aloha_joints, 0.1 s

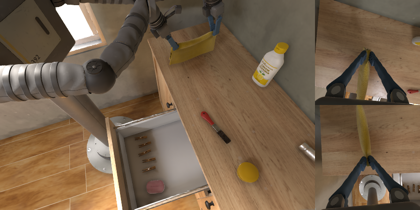R joints 77 -17 -84 70 82 -93 80, 520 288 363, 36 26 -90, 57 -82 -1, 4. L joints 64 36 -43 64 86 -119 -92, 700 416 363, 21 15 -97, 58 -82 0, 6. Camera 643 -361 902, -20 49 -85, 97 22 -10
[1.122, 0.623, -0.753, 1.124, 1.497, -2.086, -1.599, 0.05, 1.342, -0.295, -1.460, 1.218, 1.437, -1.628, 1.389, 0.03]

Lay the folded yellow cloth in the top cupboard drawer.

[1.122, 0.623, -0.753, 1.124, 1.497, -2.086, -1.598, 0.05, 1.342, -0.294, -1.460, 1.219, 1.437, -1.627, 1.387, 0.00]
